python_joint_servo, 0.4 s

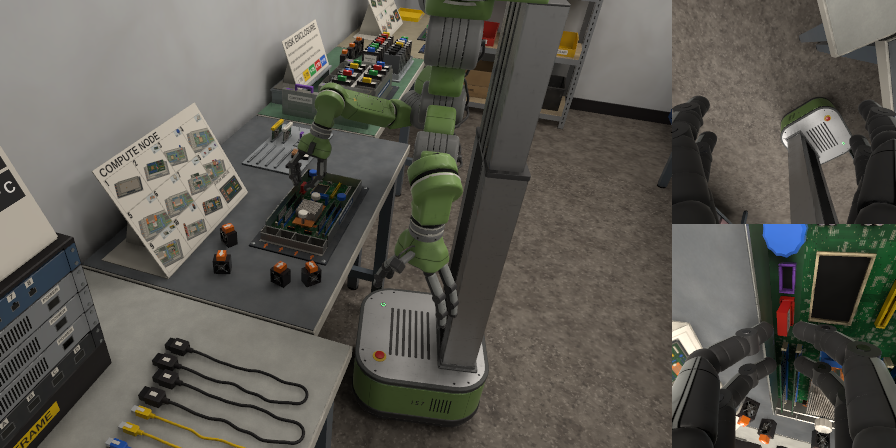R joints -34 -13 28 96 145 111 7, 427 42 61, 27 20 -94, -96 18 -23, 17, tips 19 -17 147, 18 16 146, -18 17 147, -18 -16 146. L joints 85 -15 76 55 68 -157 127, 114 607 179, 0 0 -100, 81 -58 0, 126, tips 18 74 147, 18 -74 147, -18 -74 147, -18 74 147. Torso joints 757. Base. Camera 197 1362 863, 8 -81 -58, -99 -13 4
right.servo_j([-0.592, -0.234, 0.488, 1.672, 2.533, 1.934, 0.127])
right.gripper.move(0.017)
right.move_thumb(0.019, -0.017, 0.147)
right.move_index(0.018, 0.016, 0.146)
right.move_middle(-0.018, 0.017, 0.147)
right.move_ring(-0.018, -0.016, 0.146)
left.servo_j([1.491, -0.266, 1.326, 0.965, 1.187, -2.739, 2.215])
left.gripper.move(0.126)
left.move_thumb(0.018, 0.074, 0.147)
left.move_index(0.018, -0.074, 0.147)
left.move_middle(-0.018, -0.074, 0.147)
left.move_ring(-0.018, 0.074, 0.147)
torso.move(0.757)
base.move(0.000, 0.000, 0.000)

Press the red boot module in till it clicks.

right.servo_j([-0.481, -0.119, 0.533, 1.517, 2.568, 2.188, -0.030])
right.move_index(0.018, 0.015, 0.146)
left.servo_j([1.492, -0.267, 1.327, 0.965, 1.188, -2.739, 2.214])
